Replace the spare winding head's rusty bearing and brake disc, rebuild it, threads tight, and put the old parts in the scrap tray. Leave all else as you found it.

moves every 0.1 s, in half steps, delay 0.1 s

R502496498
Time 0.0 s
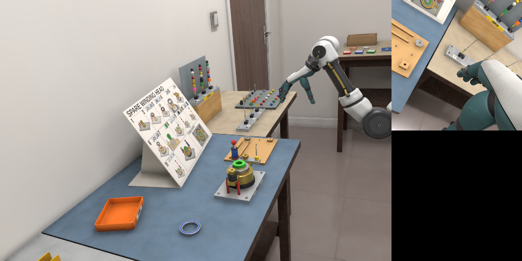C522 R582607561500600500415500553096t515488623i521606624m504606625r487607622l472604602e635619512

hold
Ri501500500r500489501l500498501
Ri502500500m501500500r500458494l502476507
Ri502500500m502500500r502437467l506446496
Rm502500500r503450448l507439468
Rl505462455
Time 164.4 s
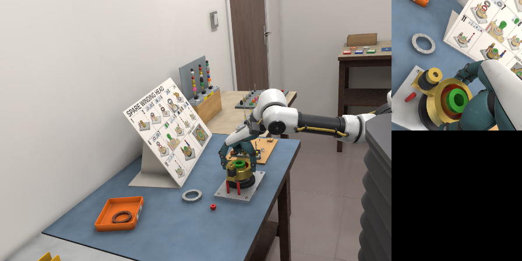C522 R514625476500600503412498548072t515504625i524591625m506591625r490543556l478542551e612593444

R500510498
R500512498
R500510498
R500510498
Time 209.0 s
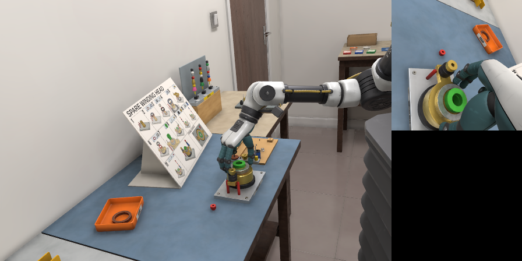C522 R514624477500600500411500454066t515507624i524587626m507587625r490540566l479539559e612576472

Rt501523497i499489499m499489498r500500498l500501498
R500496498500504500500t503539490i498481497m499482495r500500497l501500497
R499496496500516500500t505550482i498474495m499475492r500500497l501501497
R499496496500530500500r500500497l501501497
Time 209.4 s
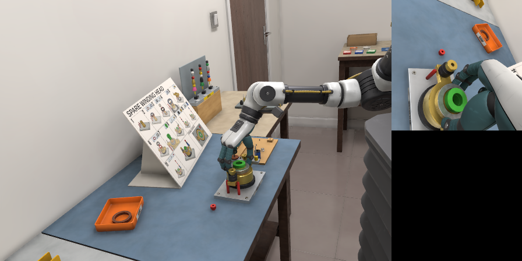C522 R514624477500600500410500457052t514515624i524582625m506581625r490540563l479539557e613577471

R500496498500538500500t507552479i497471493m499472491r500500497
R498496498502540500500t509548482i497473494m499474492r500500497l500500498
R498496498502540500500t510541487i497477496m500478494r500500497l500500498
R498496500502540502500t510534491i497482497m500482496l500500498
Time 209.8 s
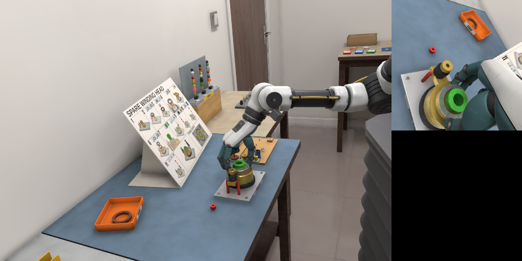C522 R514624476501600500402501481051t510515624i526580625m506581625r490540560l479540554e616580467

R498496500500540502500t511526495i496487498m500486497r500501497l500501498
R498496500500538500500t513517498i496491499m499491499l500501498
R500496498500530500500t514513499i496493499m499493499
R501498496502522500500t512510499i497494499m499495499r499501499l500501499
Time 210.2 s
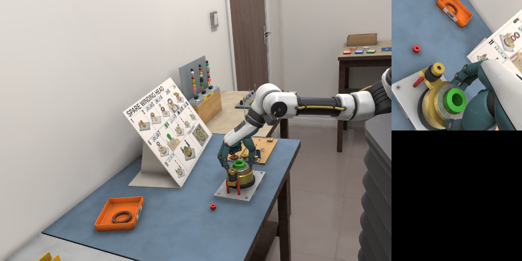C522 R514624477500600500400500507052t508514624i525580625m507580625r490541557l478541551e616584461

R501498494500518500500
R500498492500516498500t513518498i498489499m499493499r500502500l500500501
R500496492500514498500t514531494i498483498m499487497r500501501
R500496492500516500500t515545485i498475495m499479494
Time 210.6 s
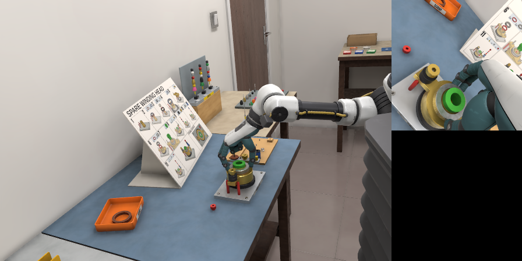C522 R514624478500600500402500518052t510514624i524581625m506579625r490542557l478541551e616586458

R500498492500524500500t516547483i497474494m500478493
R498498492500532500500t517544485i497476495m500480494r500500499l500500499
R498496492500530498500t519539488i496479496m499482495
R498496492498524498500t523533491i496483497m498485496l500501499
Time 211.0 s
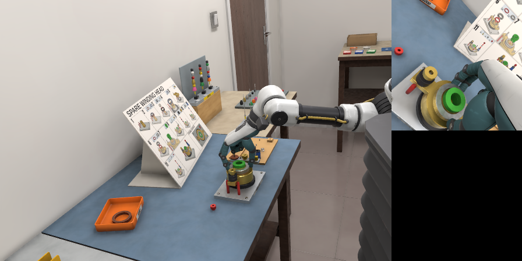C522 R514624477500600501406499533049t504516623i525580625m507579625r490543557l478541551e614589452

R498498492498518500500t523524496i496487499m498489498r500501499
R499496496500494500500t521519497i497489499m499492498
hold
Rm500493498
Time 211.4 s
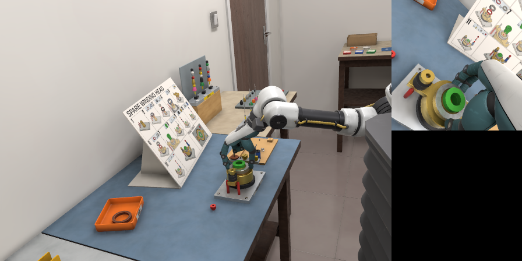C522 R515624478500600501406500535051t513514624i524582626m505578625r490543556l478542551e614589452

hold
hold
R496498491t507512499i498493499m500496499
R495498489t501501500i500499500m500499500
R495498487t500498500i500502500m500502500
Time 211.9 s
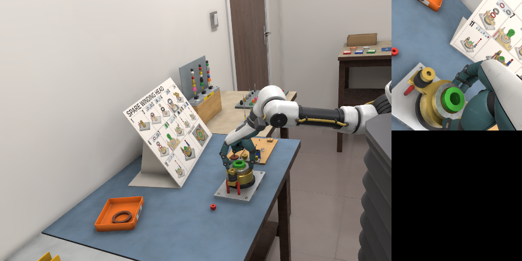C522 R514624478500600501406500534052t512513624i523581625m504578625r490543556l478542551e614589452

Rt501497500i500504500m500504500
R498498490t502492500i500509500m501508500r500499502l500499501
R499496494t503493500i500505500m502508500r500498503l500499503
R500486498t502496500i501501500m502505500r500498507l501498505
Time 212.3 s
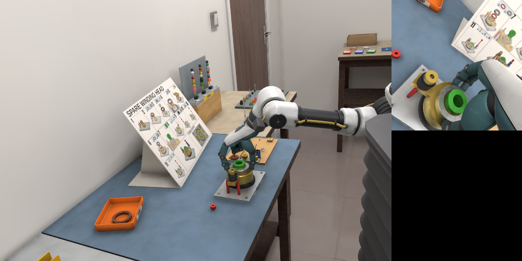C522 R514624476500600501406500535065t513507624i523588626m505585625r490543557l478542551e613590450

R500470500t501500500m501501500r500500505l502497504
R500450500r500499503l501499504
R500436498500496500500t500507500i500495500m500494500r500499504l500499504
R499446504500484500500t500513500i500488500m500488500
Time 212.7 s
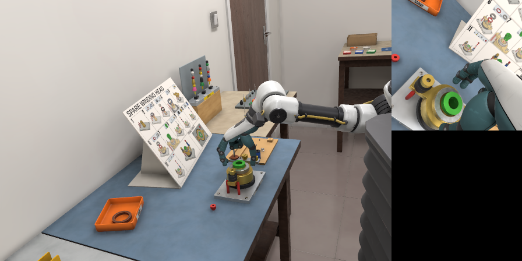C522 R514617476500600501406500535067t515505624i524587625m506588625r490541563l479539557e613588455

R498466511500470500500t500512500i500488500m500488500
R499480523500452500500t500511500i500489500m500489500
R498486529500436500500t501504500i499498500m500497500
R498490535498426500500t502521496i499490498m500490497r500500498l501501498
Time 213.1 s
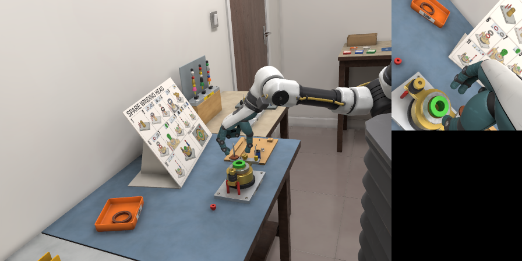C522 R514611480500600501400500509039t515519624i524573626m506573625r490540566l478539559e617574474

R496490536498422500500t500503500i500498500m500498500r500500501l501500500
R494488536498422502500t501512497i499491498m500492498r500500499l501500500
R494486536498422502500t499492502i500502501m500502502r500500501l500500501
R495488534498426500500
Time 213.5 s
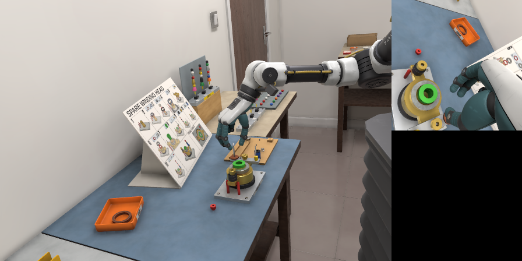C522 R513609488500600500410500456021t516531623i523567624m506567624r490540565l479539559e611562485

R496488528498430500500m500504501
R498492517498446500500t500497500
R498494511500466502500
R501496504500484500500
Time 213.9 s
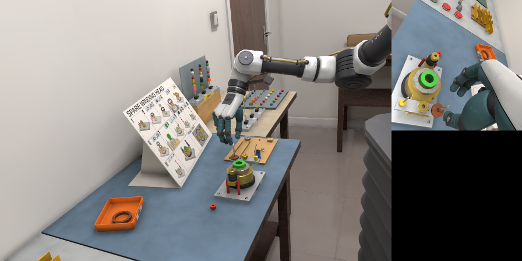C522 R512608493499600499437498422033t515523624i523570626m506571625r490540566l479539559e598564483

hold
R502496498
hold
hold
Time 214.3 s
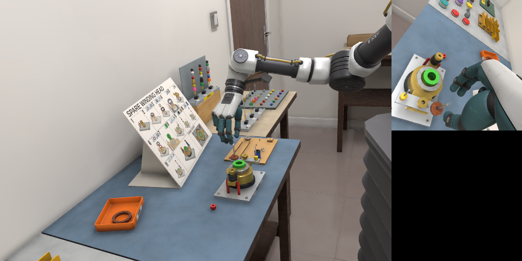C522 R512608494499600498441498420033t515523624i523570626m506571625r490540566l479539559e596564482

R500506498
R502520498
R502538500502500502500
R502552500
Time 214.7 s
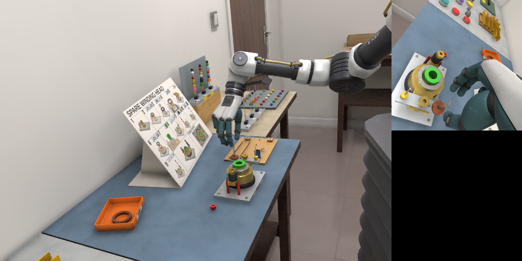C522 R512612494499600499440499420033t515523624i523570626m506571625r490540566l479539559e596566481

R502556498
R499548496500500500500
R500534498
R500520498t500506500i500494500m500495500
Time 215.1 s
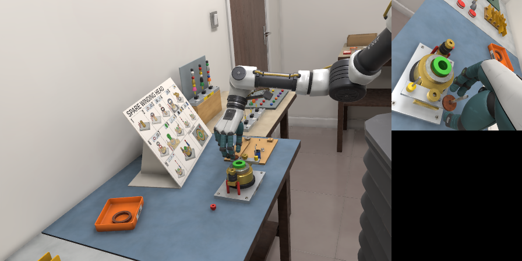C522 R512623494499600499440499420033t515523624i523570626m506571625r490540566l479539559e594570477

R502508498t500510500m500490500
Rt500505500i500494500m500495500
Rt500499500
Rt500503499i500497499m500499499
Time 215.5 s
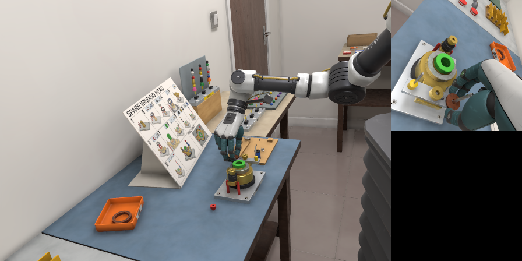C522 R512624494499600499440499420023t515527625i524565626m506565625r490540566l479539559e594570476

Rt501509498i500496499m500497499r500500497l500500498
Rt501511497m500496498l501500497
Rt501507499m500496499r500500497
Ri499496499r500500497l501501497
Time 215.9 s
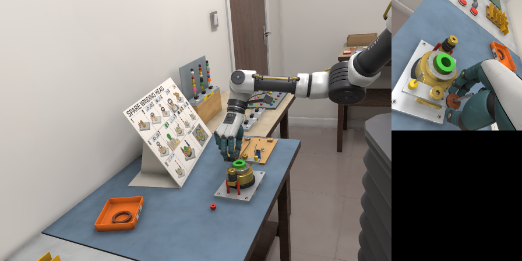C522 R512624494499600499440499420021t515529624i524564626m506565625r490540563l479539557e594570476

Rr500500497
Rr500500497l500500498
Rt501507498r500500497l500500498
R502496498r500501498
Rr500501498l500501498
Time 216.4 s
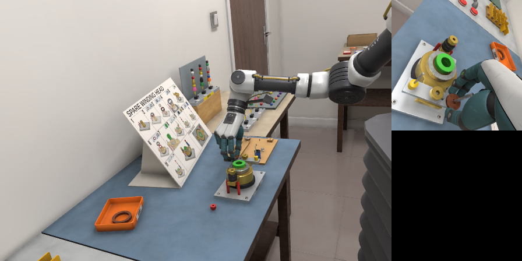C522 R512624494499600499440499420021t515529624i524564626m506565625r490540559l479540553e594570476

hold
Rr499501498l500501499
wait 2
R502492498
R502486498
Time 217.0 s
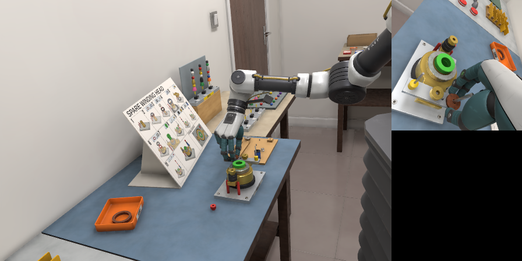C522 R512624494499600499440499420021t515529624i524564626m506565625r490542557l478541552e594570477

R502474498r500501499l500501499
R502460498
R502436498t501508498i499495498m500496498
R502416498r500501500
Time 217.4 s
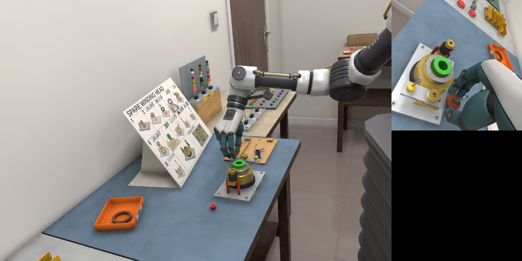C522 R513618494499600499440499420021t515529624i524564626m506565625r490542556l478542551e596567480

R502424498
R502448498m500496499
R502472498t501509498
R500488498
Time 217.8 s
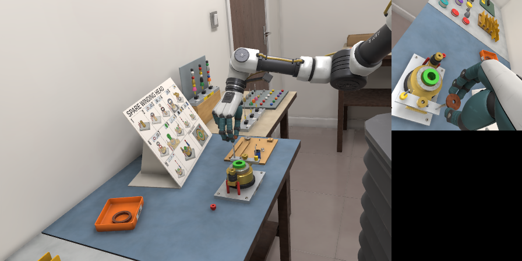C522 R513605494499600499440499420021t515529624i523564625m506565625r490543556l478542551e598562484

hold
hold
hold
B503498503
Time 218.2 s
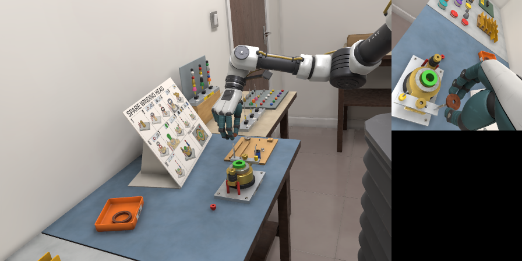C522 R513605494499600499440499420021t515529624i523564625m506565625r490543556l478542551e597562484

B511494511
B523488521
B532483529
B536481533
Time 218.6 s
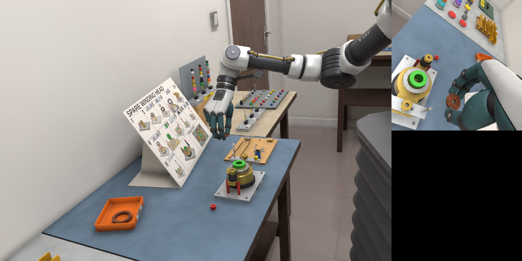C522 R499604494498600499445499416021t515529624i523564625m506565625r490543556l478542551e582563489

B535482532
B529486526
B518491517
hold
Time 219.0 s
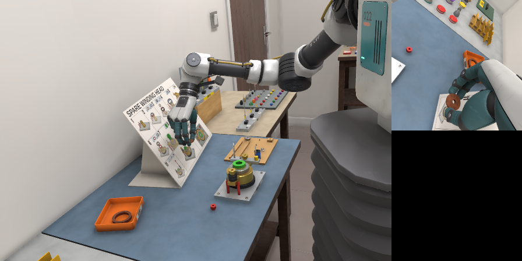C522 R475606495500600499452499412021t515529624i523564625m506565625r490543556l478542551e563562496

hold
hold
hold
hold
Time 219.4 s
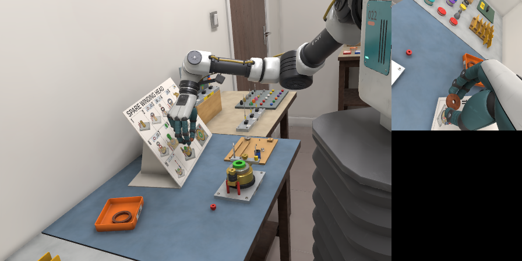C522 R478604493499600499452499412021t515529624i523564625m506565625r490543556l478542551e563562496

hold
hold
hold
hold
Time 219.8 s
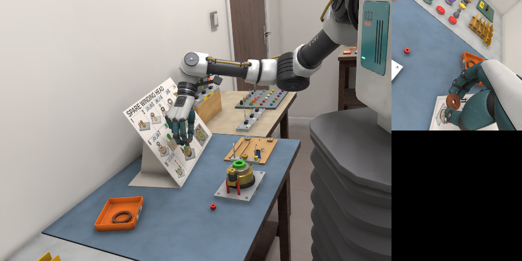C522 R477605494499600499452499412021t515529624i523564625m506565625r490543556l478542551e562562496

hold
R495500487500506500500
R486506472500516500500
R470518449500532500500
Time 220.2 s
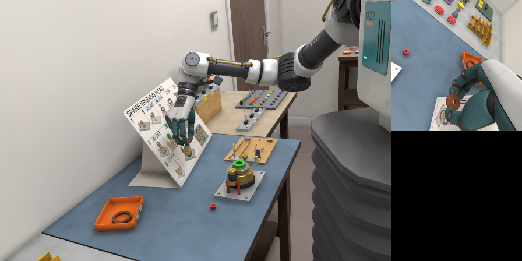C522 R476606492499600499448499415021t515529624i523564625m506565625r490543556l478542551e563564494

R456526430500544500500
R441530421500554500500
R429532424500560502500
R419534432502562502500
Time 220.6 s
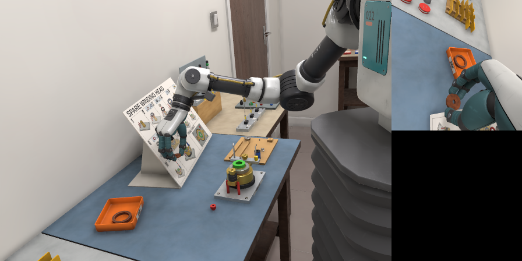C522 R464612477499600499421498439021t515529624i523564625m506565625r490543556l478542551e559578479

R413536442502564500500
R405536452500564500500
R401536461500562502500
R402532473502558502500
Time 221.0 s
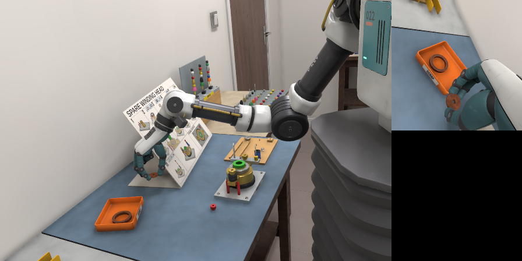C522 R445620468499600499402499480021t515529624i523564625m506565625r490543556l478542551e544585455

R410528481502552500500t500510497i500496499m500495498
R432520489502538502500
R458512495502524502500
R484504500502512502500
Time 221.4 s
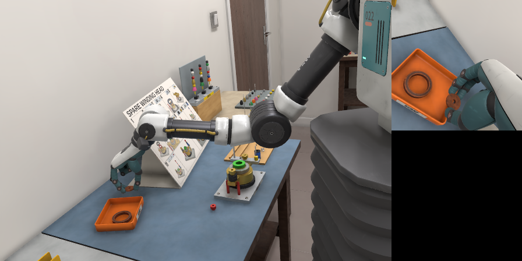C522 R430626465499600499400499508020t515529624i524564625m506565625r490543556l478542551e532580444

hold
R502496500
hold
hold
R493500495
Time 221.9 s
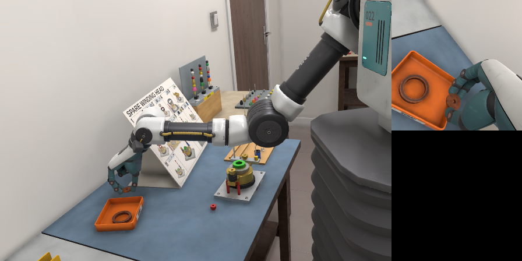C522 R429626466498600500400498510020t515529624i524564625m506565625r490543556l478542551e531579443

R485506495
R483522496
R487538495502498500500
R493542495
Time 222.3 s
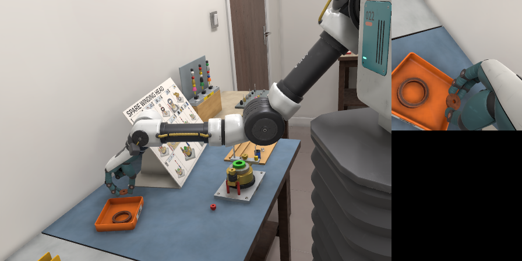C522 R426629465499600500400499509020t515529624i524564625m506565625r490543556l478542551e527576442

R497536497500500500500
R502526500
R504516499
R504508499
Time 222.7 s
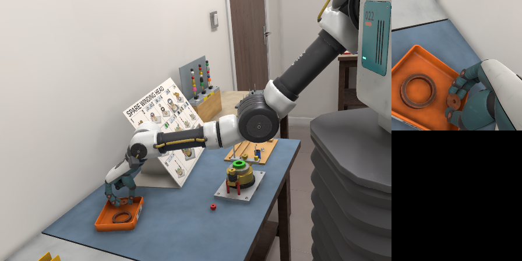C522 R425637465499600500400499509020t515529624i524564625m506565625r490543556l478542551e525574441

hold
R502496498
hold
hold
Rt501505499i499498500m500497499
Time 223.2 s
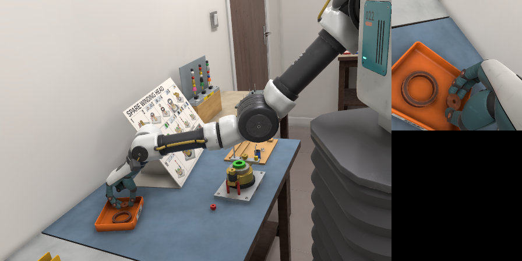C522 R425638465499600500400499509020t515529624i524564625m506565625r490543556l478542551e525574441

Rt501500500i500500501m500499500
Rt500498500i500502500m500502500
R502494498t500496500i500504499m500504500
R502482498
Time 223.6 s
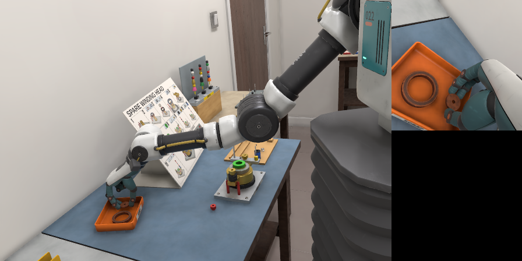C522 R425638465499600500400499509025t515526624i524566625m506567625r490543556l478542551e525574441

R502464498i500503500m500503500r500499501l500499501
R504432499r500500503l500500503
R508408500t500498500i500502500m500502500r500499504l500499503
R524402499500506500500i500502500r500497505l501498506
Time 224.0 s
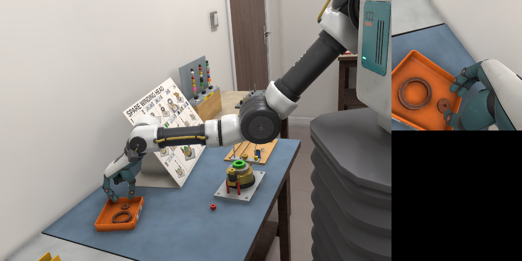C522 R425626465499600500400499509030t515524624i524569625m506570625r490542559l478542553e527576442

R547414498500510500500r500498506l501499503
R578440501500518500500l500500503
R598466507500524498500r500501503l500500502
R610482516500528498500r500500502
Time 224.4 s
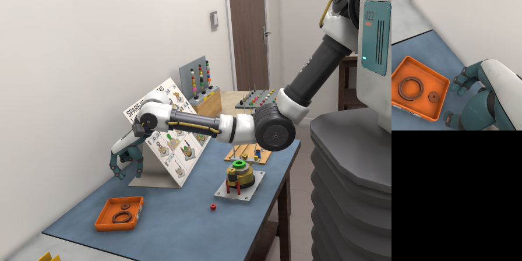C522 R439613465498600501402498521033t515523624i524571625m506571625r490540565l478540558e539585443

R611482530500532498500
R603484548500536498500
R595482565500538500500l501499501
R578482581500536500500
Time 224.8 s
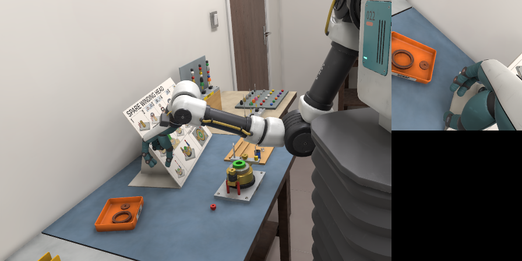C522 R461610475498600501410498544033t515523624i524571625m506571625r490540566l478540559e557591451

R564482594500536498500
R548482602500534498500
R534482607500534500500
R522484606502530500500
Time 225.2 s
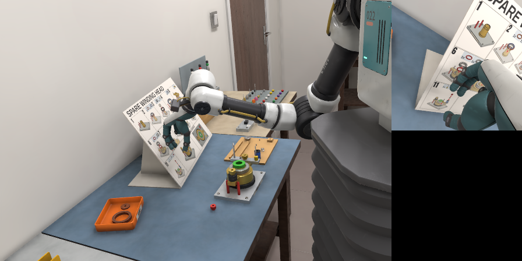C522 R472607496499600500424499565033t515523624i524571625m506571625r490540566l479539559e567585471

R514486597502526500500
R506488572500520500500
R502490547500512500500
R501492520
